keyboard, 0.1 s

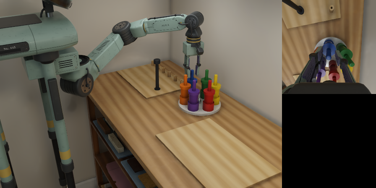R 223 599 1390, 0 100 0, 96 0 27, 36. Base. Camera 747, -2 45 89, 100 3 0

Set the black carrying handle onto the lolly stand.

> a4 r16 w2 z12
